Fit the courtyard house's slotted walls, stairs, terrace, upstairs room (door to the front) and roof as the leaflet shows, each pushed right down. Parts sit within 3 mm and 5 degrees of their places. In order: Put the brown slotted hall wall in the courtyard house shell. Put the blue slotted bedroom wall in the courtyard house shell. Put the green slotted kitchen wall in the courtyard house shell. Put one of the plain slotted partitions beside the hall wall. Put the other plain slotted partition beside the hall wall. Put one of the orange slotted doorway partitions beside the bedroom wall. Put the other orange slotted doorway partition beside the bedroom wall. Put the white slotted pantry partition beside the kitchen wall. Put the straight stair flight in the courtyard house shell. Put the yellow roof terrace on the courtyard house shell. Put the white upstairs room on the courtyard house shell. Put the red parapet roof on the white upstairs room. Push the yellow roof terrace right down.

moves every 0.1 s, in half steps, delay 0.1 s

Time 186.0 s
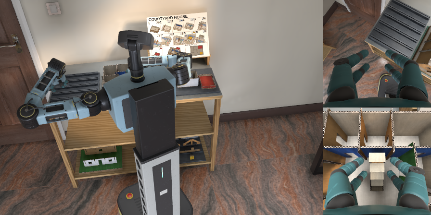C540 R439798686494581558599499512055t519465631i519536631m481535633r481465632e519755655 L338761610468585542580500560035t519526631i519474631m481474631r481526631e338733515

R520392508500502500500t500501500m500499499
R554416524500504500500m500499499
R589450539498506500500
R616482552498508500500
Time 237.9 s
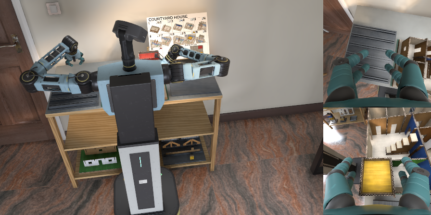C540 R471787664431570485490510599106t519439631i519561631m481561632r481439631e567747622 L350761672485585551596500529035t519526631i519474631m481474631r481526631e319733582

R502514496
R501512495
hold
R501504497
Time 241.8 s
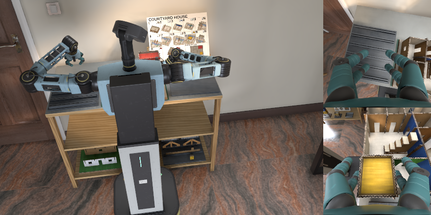C540 R471791664430571492489500599106t519439631i519561631m481548634r481452634e568746620 L350761672485585551596500529035t519526631i519474631m481474631r481526631e319733582

R501504497
hold
R501502497
hold
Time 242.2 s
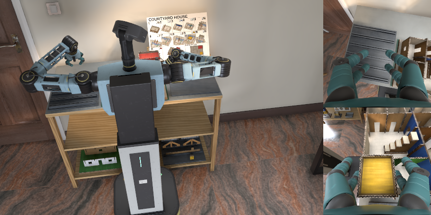C540 R471792664430571492489500599106t519439631i519561631m481548634r481452634e568746619 L350761672485585551596500529035t519526631i519474631m481474631r481526631e319733582

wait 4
R501502497
hold
hold
Rm500494501r500506501
Rm500498500r500502500
Rt500499500i500501500m500501500r500499500
Rt500497500i500503500m500503500r500497500
Rt500498500
hold
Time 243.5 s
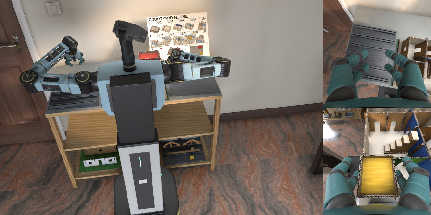C540 R471792664430571492489500599110t519437631i519563631m481551634r481450634e568746619 L350761672485585551596500529035t519526631i519474631m481474631r481526631e319733582

Rm500505500r500493500
Rm500508499r500490499
Rm500509498r500490498
Rm500507498r500493498
Rm500505498
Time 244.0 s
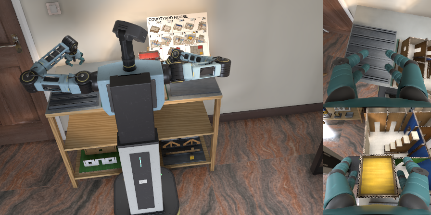C540 R471792664430571492489500599112t519436631i519564631m481558633r481441633e568746619 L350761672485585551596500529035t519526631i519474631m481474631r481526631e319733582

Rr500497499
Rr500498499
R499496498
R499488498
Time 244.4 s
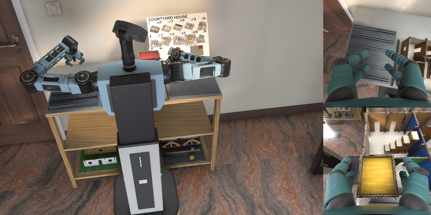C540 R471792664430571492489500599112t519436631i519564631m481563631r481437632e568746619 L350761672485585551596500529035t519526631i519474631m481474631r481526631e319733582

R501478497
R501464497
R501448497
R501426497
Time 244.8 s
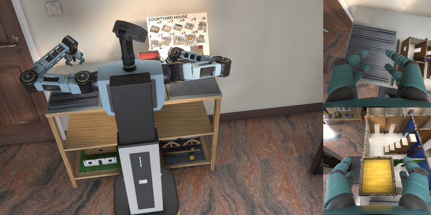C540 R471789664430571492489500599112t519436631i519564631m481563631r481437631e568746619 L351761672485585551596500529035t519526631i519474631m481474631r481526631e319733582

R509412499
R529406501
R553408503
R576420506
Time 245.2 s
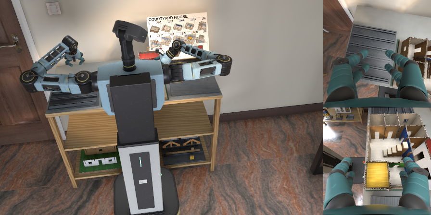C540 R473775664430571492489500599112t519436631i519564631m481563631r481437631e569742619 L350761672485585551596500529035t519526631i519474631m481474631r481526631e319733582

R586434507501498502500
R574454507
R554468505
R533482504
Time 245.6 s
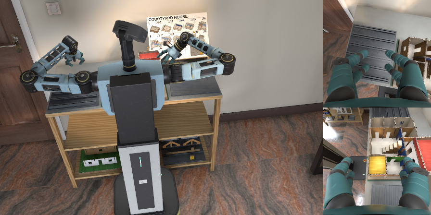C540 R485765666429570492489500599112t519436631i519564631m481563631r481437631e571736611 L351761672485585551596500529035t519526631i519474631m481474631r481526631e319733582

hold
hold
hold
hold
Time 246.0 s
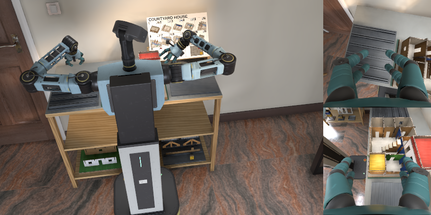C540 R488763666429570492488500599112t519436631i519564631m481563631r481437631e572734609 L351761672485585551596500529035t519526631i519474631m481474631r481526631e319733582

R501500497
hold
hold
hold
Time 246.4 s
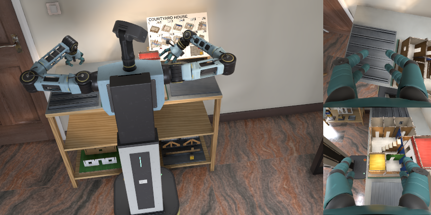C540 R488763666429570492488500599112t519436631i519564631m481563631r481437631e572734609 L351761672485585551596500529035t519526631i519474631m481474631r481526631e319733582

hold
hold
hold
hold
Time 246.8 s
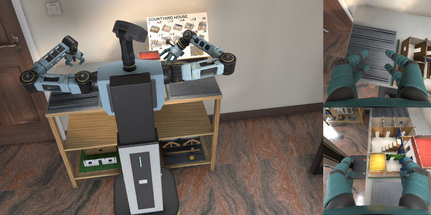C540 R488764666429570492488500599112t519436631i519564631m481563631r481437631e572734609 L351761672485585551596500529035t519526631i519474631m481474631r481526631e319733582

done
